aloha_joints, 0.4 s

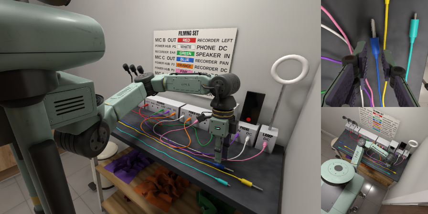R joints -18 101 75 116 -106 -92 -11, 540 -303 900, 0 -11 -99, -100 -1 0, 21. Torso joints 584. Base. Camera 59 -414 1252, 73 58 -37, 63 -78 3
[-0.320, 1.761, 1.302, 2.023, -1.845, -1.614, -0.192, 0.18, 0.584, 0.000, 0.000, 0.000]

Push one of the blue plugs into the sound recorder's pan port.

[-0.326, 1.744, 1.308, 2.003, -1.870, -1.615, -0.218, 0.18, 0.584, 0.000, 0.000, 0.000]
